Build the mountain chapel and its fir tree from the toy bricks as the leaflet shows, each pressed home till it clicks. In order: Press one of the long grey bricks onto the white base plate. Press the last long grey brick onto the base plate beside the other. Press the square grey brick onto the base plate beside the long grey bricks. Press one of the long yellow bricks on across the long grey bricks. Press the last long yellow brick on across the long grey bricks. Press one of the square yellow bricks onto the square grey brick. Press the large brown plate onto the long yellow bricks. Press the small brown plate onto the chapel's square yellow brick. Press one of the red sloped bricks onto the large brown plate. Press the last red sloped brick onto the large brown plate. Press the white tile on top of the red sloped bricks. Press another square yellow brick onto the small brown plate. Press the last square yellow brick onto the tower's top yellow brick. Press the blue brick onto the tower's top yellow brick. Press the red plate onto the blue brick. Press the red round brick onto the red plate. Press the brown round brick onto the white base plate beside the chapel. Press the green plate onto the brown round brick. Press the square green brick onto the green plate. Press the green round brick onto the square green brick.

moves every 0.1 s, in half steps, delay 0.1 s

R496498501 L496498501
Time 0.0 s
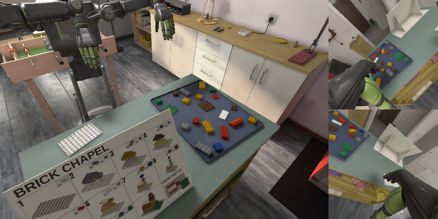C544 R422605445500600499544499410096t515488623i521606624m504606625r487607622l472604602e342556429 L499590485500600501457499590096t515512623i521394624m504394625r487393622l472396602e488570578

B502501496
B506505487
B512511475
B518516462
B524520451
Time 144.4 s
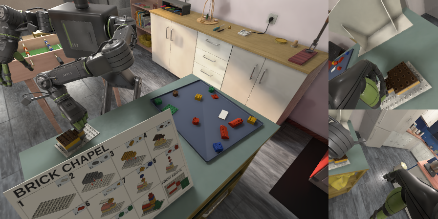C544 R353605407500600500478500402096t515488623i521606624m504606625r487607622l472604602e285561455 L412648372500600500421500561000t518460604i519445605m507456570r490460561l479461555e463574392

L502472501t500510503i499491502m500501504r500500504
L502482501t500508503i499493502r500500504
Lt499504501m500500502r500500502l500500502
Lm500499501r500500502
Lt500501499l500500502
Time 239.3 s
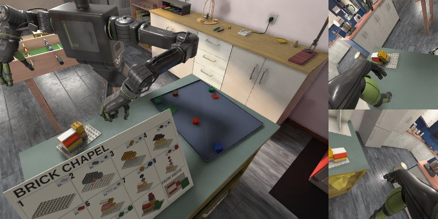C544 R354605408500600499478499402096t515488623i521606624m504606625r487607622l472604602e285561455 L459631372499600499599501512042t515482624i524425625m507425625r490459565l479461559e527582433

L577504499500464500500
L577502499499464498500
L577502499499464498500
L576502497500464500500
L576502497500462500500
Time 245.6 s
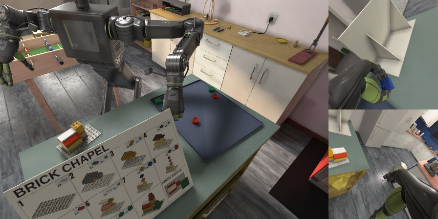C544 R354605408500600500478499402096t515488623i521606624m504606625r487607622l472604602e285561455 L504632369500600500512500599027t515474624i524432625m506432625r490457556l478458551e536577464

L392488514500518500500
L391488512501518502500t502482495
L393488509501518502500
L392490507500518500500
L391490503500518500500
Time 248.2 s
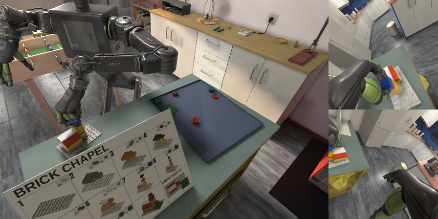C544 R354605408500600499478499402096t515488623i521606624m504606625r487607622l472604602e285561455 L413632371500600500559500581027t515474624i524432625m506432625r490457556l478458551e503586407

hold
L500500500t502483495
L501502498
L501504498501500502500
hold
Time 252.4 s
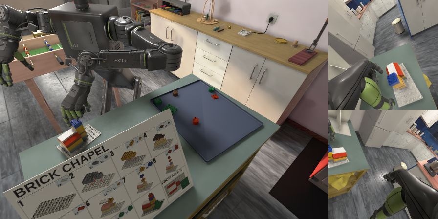C544 R354605408500600500478499402096t515488623i521606624m504606625r487607622l472604602e285561455 L422629372499600501549500587048t516496623i515409626m506457574r490460566l478461559e510584412

L593506520500464500500t501489486i501511484
L592504518499462498500t500490490i501509490
L592504518499462498500t499495498i500504500m500500499r500500499
L591504520500464500500t500497499i500502499m500499500r499500500
L591504522502464499500t501494499i501506498m500500499r500500499l501500499
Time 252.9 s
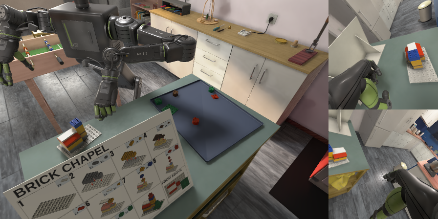C544 R354605408500600500478499402096t515488623i521606624m504606625r487607622l472604602e285561455 L448630376499600499515501599025t516481607i516425608m506457574r490460566l478461559e524583429

L590504525502464499500t501488496i502513494m500500497r500500497l501500497
L588504525500462500500t500500499i500503499m500500501r501500500l501500500
L589504527499462498500t500504501i499496502r500500501l500500501
L589504527501464498500
L587504530502464499500
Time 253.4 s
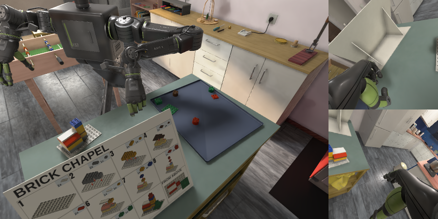C544 R354605408500600500478499402096t515488623i521606624m504606625r487607622l472604602e285561455 L473632382499600499480500598018t516476605i517431606m506457574r491460565l479461559e533580449

L586504532500462500500e513492569
L584504535499462498500
L584504535499464498500
L583506537500464500500
L582506540500464500500
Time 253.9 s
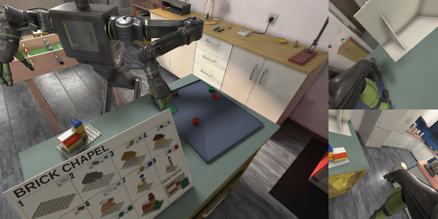C544 R354605408500600500478499402096t515488623i521606624m504606625r487607622l472604602e285561455 L497633391500600500447500585023t517479607i516427608m506456575r490460566l479461559e537577469

L582506541500462500500
L580506542502462499500e494494554
L579506544501464498500e491496550
L577506547499464498500e490494553
L577506551500462500500e489492549
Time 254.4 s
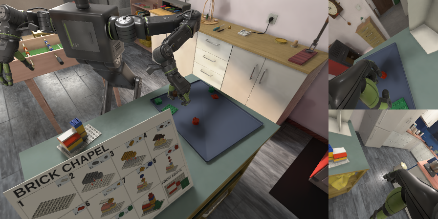C544 R354605408500600499478499402096t515488623i521606624m504606625r487607622l472604602e285561455 L520636402500600500421500561023t517479607i516427608m506456575r490460566l479461559e535574485

L575506554500462500500e487492543
L572508557500464500500e485494544
L572508559500464500500e485494542
L573506561502464499500e485496537
L571506561501462498500
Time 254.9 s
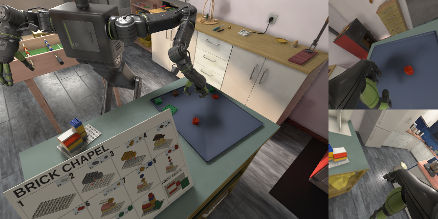C544 R354605408500600500478499402096t515488623i521606624m504606625r487607622l472604602e285561455 L542638416499600499405499530023t517479607i516427608m506456575r490460566l479461559e531572498

L571508559501462498500
L572510559500464500500
L570516557500464500500
L565522555500466500500
L560532552502468499500e501514502
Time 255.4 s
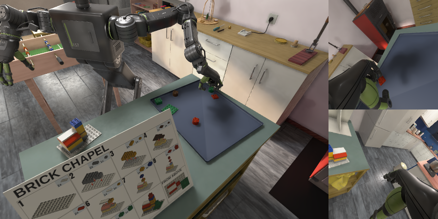C544 R354605408500600499478499402096t515488623i521606624m504606625r487607622l472604602e285561455 L562642433499600499400499495023t517479607i516427608m506456575r490460566l479461559e528571505

L554542545501472498500
L535546530499482498500
L516542514500490500500
L504524505
hold
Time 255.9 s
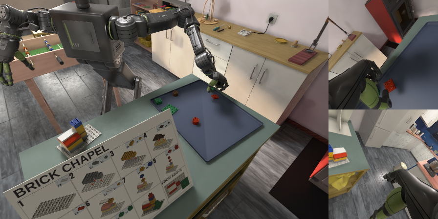C544 R354605408500600499478499402096t515488623i521606624m504606625r487607622l472604602e285561455 L574654443499600500404499474023t517479607i516427608m506456575r490460566l479461559e529575504

hold
hold
hold
L498498499
L497498497
hold
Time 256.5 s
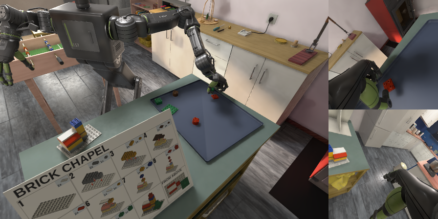C544 R354605408500600499478499402096t515488623i521606624m504606625r487607622l472604602e285561455 L574655443500600500404500473023t517479607i516427608m506456575r490460566l479461559e529575504

hold
hold
L499510502
L499524502
L498530501
L498526501
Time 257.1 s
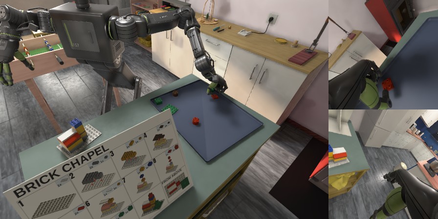C544 R354605408500600499478499402096t515488623i521606624m504606625r487607622l472604602e285561455 L574657443500600500404500473023t517479607i516427608m506456575r490460566l479461559e530576503

L498514501
hold
hold
Lt501495500i501505500
L498500501
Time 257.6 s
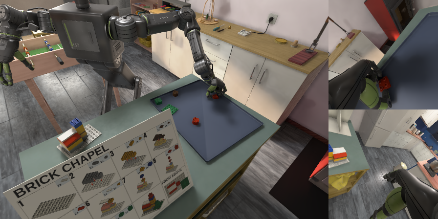C544 R354605408500600499478499402096t515488623i521606624m504606625r487607622l472604602e285561455 L574661443500600500404500473023t517479607i516427608m506456575r490460566l479461559e530577502

hold
Li501505500
Li500505500
Lt499499500i500505500
Lt499500499i500502499m500500499
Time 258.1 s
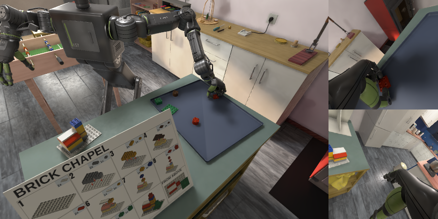C544 R354605408500600499478499402096t515488623i521606624m504606625r487607622l472604602e285561455 L574661443500600500404500473016t518475607i517433608m506456575r490460566l479461559e530577502

Lt500496498i501504498m500500497r500500497l500500498
Lt500493497i501506497l501500497
Lt500494498i501505498m500500497r500500497
Lt500493497i501508497m500500497r500500497l501499497
Lt500496498i501505498m500500497r500500497
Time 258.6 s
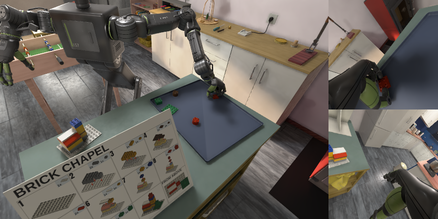C544 R354605408500600499478499402096t515488623i521606624m504606625r487607622l472604602e285561455 L574661443500600500404500473015t517475607i517433608m506456571r490460563l479461557e530577502

Lm500500497l500500498
L498494501m500500497r500500497l500500498
L498472501m500500497r500499498
L495446497l500499499
L480428489499504498500e489486522
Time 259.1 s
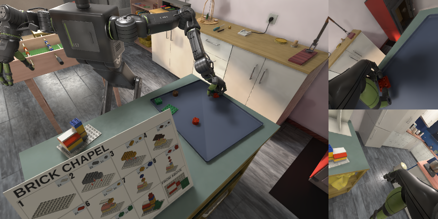C544 R354605408499600499478499402096t515488623i521606624m504606625r487607622l472604602e285561455 L574657443500600500404500473015t517475607i518433608m506456566r491460559l479460553e530576503

L463422477500506500500m500499499r499499499l500499499
L439434461500510500500
L422454451500514500500t500495498i500506498m500499499
L415470443500514500500i501507498m500500498r500499499l500499499
L413478441500514500500t500494497i501508497r500499498
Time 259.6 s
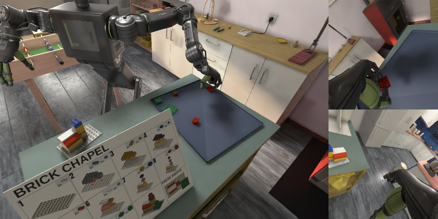C544 R354605408500600499478499402096t515488623i521606624m504606625r487607622l472604602e285561455 L560641434500600500402500482016t517475607i517433608m506455565r490459558l478459552e529572504

L409484442500516500500t500493497
L410488444501516502500t500492497i501509496r500499499l500500499e519514449
L410488444501514502500t500493497i501508496r500499499e520518438
L409486442500516500500i502509496e519514426
L409488442500516500500i501508496e519514418
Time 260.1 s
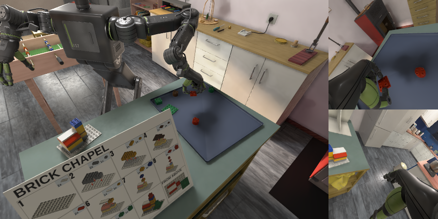C544 R354605408500600499478499402096t515488623i521606624m504606625r487607622l472604602e285561455 L535637418500600500400500496016t517475607i517433608m506456563r490457556l478458551e534574491

L409488442501516502500t500494498i501507497m500499499
L411488442500514500500t500497498i501505498
L410490444500514500500m500500501r500500501l501500501
L408488447501516502500
L409486449500516500500r500501502l501501501
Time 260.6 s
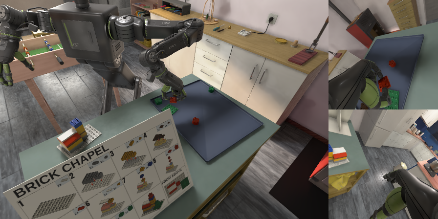C544 R354605408499600500478499402096t515488623i521606624m504606625r487607622l472604602e285560455 L511635403500600500401500511016t518475607i518433608m506455563r490457556l478458551e536578465

L414488453500514500500
L419490456501514502500
Re500502500 L417490457501514502500e464490408
L411488456500514500500e452474403
L404484454498516499500m500500501e443474402
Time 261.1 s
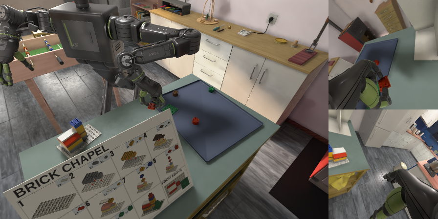C544 R354605408499600499478499402096t515488623i521606624m504606625r487607622l472604602e285561455 L488632390500600500403500524016t518475607i518433608m506455564r490458558l479459552e529580437

L403486457500516500500e437478410
L401488459501516502500t500496498e427466417
L400488463499516502500t500495498i501507497m500500499r500499499e423448426
L402488467498516501500t500494498l500499499e415440434
L399488472500516500500i501508496r500499498e409436442
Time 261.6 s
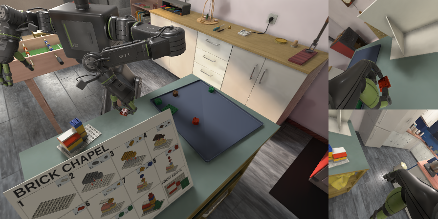C544 R354605408500600499478499402096t515488623i521606624m504606625r487607622l472604602e285561455 L461629378500600500408500539016t518475607i518433608m506455564r490458557l479459552e510570413

L398490477500514500500t500493497i501509496m500500499e401440451
L397490481501514502500t500492497e403458458
L397492487501516502500
L398496491498516501500
L404500491498514501500
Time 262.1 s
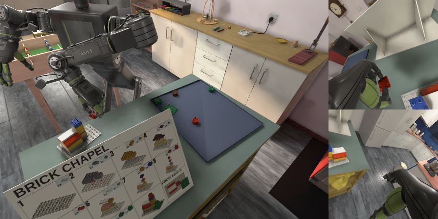C544 R354605408500600499478499402096t515488623i521606624m504606625r487607622l472604602e285561455 L432628372500600500414500551016t518475607i517433608m506455563r490457556l478458551e484558400

L410506492501512502500
L430516495501510502500e436508487
L460526499
L484522500498504501500
Lt500494497i501507497
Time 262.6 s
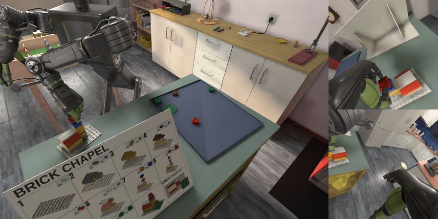C544 R353605408500600499478499402096t515488623i521606624m504606625r487607622l472604602e285561455 L413632370501600500419500558016t518475607i517433608m506455563r490457556l478458551e465560395

Lt500497498i501505498
Lm500500501r500500501
Ll500501501
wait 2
L505498503
hold
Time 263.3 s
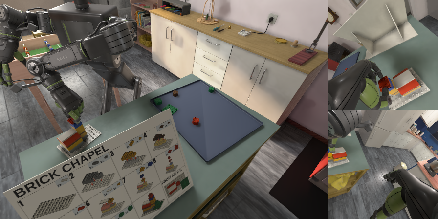C544 R353605408500600499478499402096t515488623i521606624m504606625r487607622l472604602e285561455 L413633370500600500419500559016t518475607i517433608m506455564r490457557l478459552e464561395

hold
hold
L503500503497500503500
L504502507495502505500
L506504507497502503500
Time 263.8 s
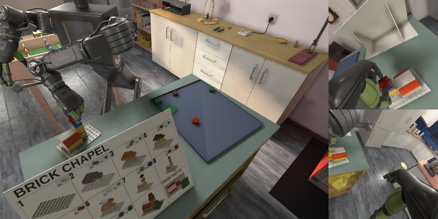C544 R353605408500600499478499402096t515488623i521606624m504606625r487607622l472604602e285561455 L414633370499600499419500559016t518475607i517433608m506455564r490457557l478459552e465561395

hold
L502504499
L500506500
L501504502
Lm500500501r500501501
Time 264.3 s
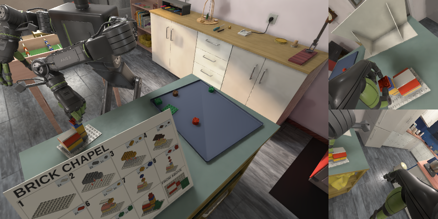C544 R354605408500600499478499402096t515488623i521606624m504606625r487607622l472604602e285561455 L414634371498600497420500560016t518475607i517433608m506455564r490457557l478459552e466561395

Lt499496498i501506498r499500500
Lt499495498i501507498m500500499
Lt500496498i501506498r500499499
Lt500499499i500502499m500500499r501500500
L501498502t500501500i500499500m500500501
L501496502t500504500i500497500
L502494501
L503492503t500502500i500497500m500500502r500501502l500500501
L503490503t500493500i500505500m500501510r499502509l501502508
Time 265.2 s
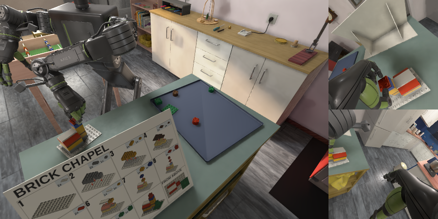C544 R354605408500600500478499402096t515488623i521606624m504606625r487607622l472604602e285561455 L414634371498600497420500560020t518478607i517431608m506455565r491457557l478459552e466561395

L502488501502500499500t500488500i501510500
L502490501505500496500t500492500i500503500
L502494501t500496498i501504498m500500501r500500501l500500501
Lt500502500i500504500m500500501
Lt499499499i500504499m501500500
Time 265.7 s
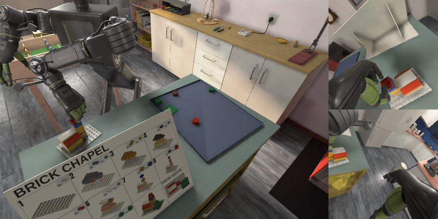C544 R354605408500600499478499402096t515488623i521606624m504606625r487607622l472604602e285561455 L415632371500600500420500560008t518469606i518436608m506456574r490459566l479461560e466560395

Lt500494497i501511496m500500498r500500498l500500498
L502502501t500497500i500501500m500499500r500500501l501500500
L502504501t501497499i501504499m499500500r500501500
L502504501t501491497i501507497m500500498r500500498l500499499
L501504502t500500501i500500501m500500501r500500501l500500501
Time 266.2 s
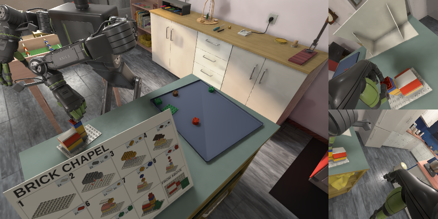C544 R354605408500600499478499402096t515488623i521606624m504606625r487607622l472604602e285561455 L415633371500600500420500560001t518466605i519443606m506456574r490460566l479461559e466561395

L501508502i499495502r500500501
L501512502
L501518504t500505503i499493504
L503522503t500505503
L502522501i499495504
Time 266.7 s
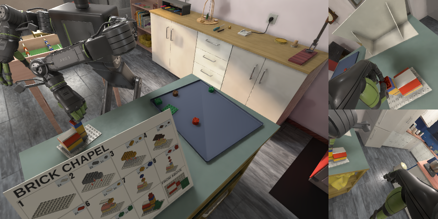C544 R354605408500600499478499402096t515488623i521606624m504606625r487607622l472604602e285561455 L415634371500600499420500560000t518463604i519443605m506456574r490460566l479461560e466562394

L502526501t499505504i498494505
Lt499506505
Lt500503503i499497503
Lt500500502i500500502m500500497r500499498l500499498
Lt500497501i500502501r500500497l501500497
L502522501t500497501m500500497
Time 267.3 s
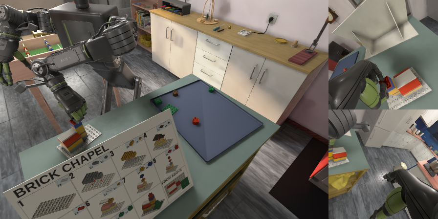C544 R354605408500600499478499402096t515488623i521606624m504606625r487607622l472604602e285561455 L415634371499600498420500560000t518463603i519443604m506456573r490460565l479461559e466562394

L501508502i500502501m500500497r500500497l501500497
L499492502i500501502m500500497r500500497
L501482502t500502502i499499502m500500497l500500498
L501474502t500502502m500500498r500500498l500500498e499480504
L501470504t500504501i499497501m500501500r500499500l501500500
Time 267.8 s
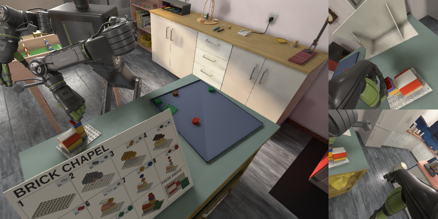C544 R353605407500600500478500402096t515488623i521606624m504606625r487607622l472604602e285561455 L415633370500600500420500560000t518461604i519445606m506456568r490460561l479461555e466561395

L501468504t500507502i499494502m500501503r500500502l500500502
L503474503t500509503i499492502m500500505l500501503
L502482501m500500505r500500502l499499504e495480505
Lt500504500m500500502r500500502l500500503
Lm500500502r500500502
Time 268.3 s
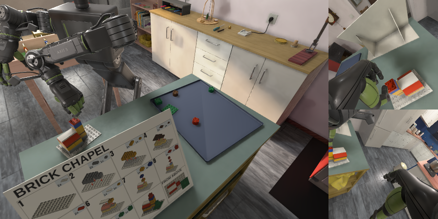C544 R354605408500600499478499402096t515488623i521606624m504606625r487607622l472604602e285561455 L415626371500600499420500560008t518470608i518436608m506457573r490460563l479461558e466556396

Lr500500502
Lr500500502
Li500499500
Lt500503505i499495506m499500504
Lt500514514i500483515m499495522
Lt501525518i501468517m498472544
Lt499534512i503466509m500448544
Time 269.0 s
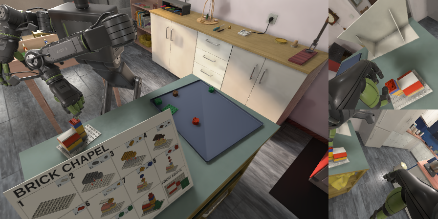C544 R354605408500600499478499402096t515488623i521606624m504606625r487607622l472604602e285561455 L415626371500600500420500560016t518474612i517429615m506457581r490460566l479461559e466555396

Lt500528504i505480502m498448528
Lt498517499i506490498m503462508
Lt498508499i504496499m502481501
Lm502491500
hold
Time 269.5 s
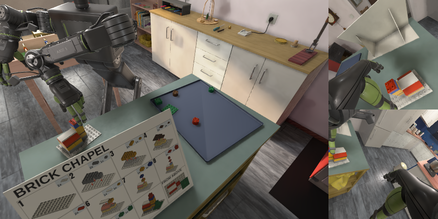C544 R354605408500600499478499402096t515488623i521606624m504606625r487607622l472604602e285561455 L415626371500600500420500560096t516511623i523395625m506397625r490460566l479461559e466555396

hold
L522498506t500491501i500513501m500509500
L547498512t500484501i500515501m500512500
L575500516t499485501i500514501m500512500
L595504519500498500500t499488500i500511500m500512500
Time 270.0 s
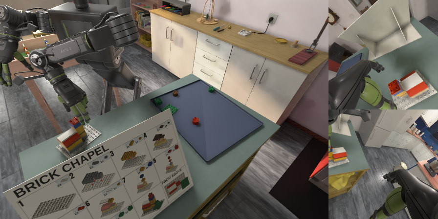C544 R353605408500600499478499402096t515488623i521606624m504606625r487607622l472604602e285561455 L419626372500600500420500560086t516504624i524405626m506401625r490460566l479461559e471555397

L603506521t500487500i500512500m500512500e592500532
L603506521t500486500i500510500m500512500
L602506521i500509500m500512500
L602506521501498498500t500497500i500505500m500505500
L601506520t500498500i500504500m500505500
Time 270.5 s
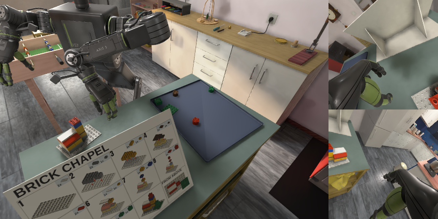C544 R354605408500600499478499402096t515488623i521606624m504606625r487607622l472604602e285561455 L446628377499600500419500559049t515484624i524421626m506419626r490460566l479461559e497557407

L601508520500498500500t500498499m500502499e588526571
L602508521t501488498i500506499m500506498r500499498l500500498e583530581
L602506521499498498500t500497500i500502500m500502500r499500500l501500500
L600508522499498498500t500502501i500499500l500500501
L600510522r500500501
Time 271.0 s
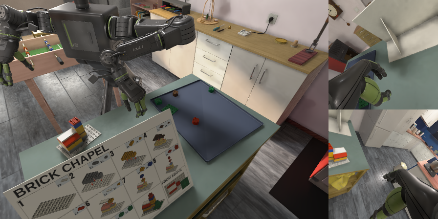C544 R354605408500600500478499402096t515488623i521606624m504606625r487607622l472604602e285561455 L475631382500600500418499558034t516476623i524428625m506426624r490460565l479461558e522566427

L602510521499498498500
L602508521
L602508521499498498500e525560603
L600510522e513548598
L600512522499498498500e505544594
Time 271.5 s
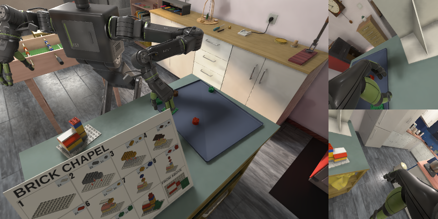C544 R354605408500600499478499402096t515488623i521606624m504606625r487607622l472604602e285561455 L503634387500600500418499557042t515482625i524425625m506425625r490460566l479461560e535585457

L597514521
L595518519498498499500
L590522518
L580532517500498500500e493520548
L566542515e493518533
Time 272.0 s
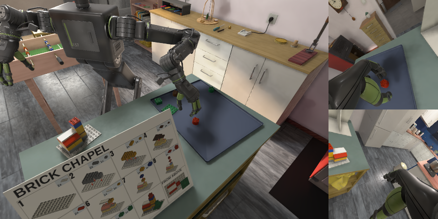C544 R354605408500600499478499402096t515488623i521606624m504606625r487607622l472604602e285561455 L530639392500600500417500556042t515482625i524425625m506425625r490460566l479461560e535594479

L544546510
L521540507
L505522503
hold
L498498501
